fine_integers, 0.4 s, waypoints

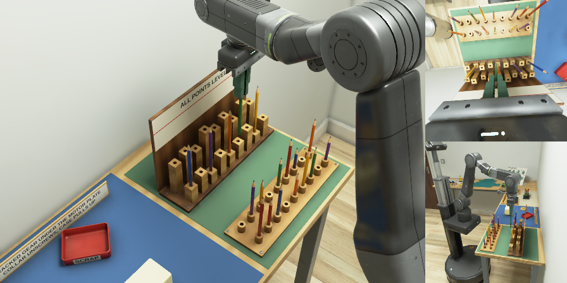R 594 -104 238, -1 1 -100, -23 97 1, 6. Base. Camera -34 456 890, 57 -44 -69, -61 -79 -1
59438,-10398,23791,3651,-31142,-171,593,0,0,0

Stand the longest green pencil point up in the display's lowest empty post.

62243,-12621,19637,3663,-31184,-117,0,-9,-6,0
